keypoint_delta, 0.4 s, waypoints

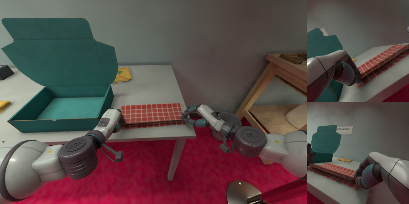R 156 454 382, -60 70 39, -17 -59 79, 0, tips 19 56 151, 30 67 154, 6 67 153. L -149 456 356, 12 84 53, -5 54 -84, 0, tips 18 -51 154, 27 -63 155, 6 -61 155. Base. Head -5 42. Camera 490, 0 67 74, 100 0 0

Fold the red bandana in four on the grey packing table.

R500496500500502497500503498t504514494i499487495m500495498 L500497498t506475490i502515493m501507496 B500500500 E499499
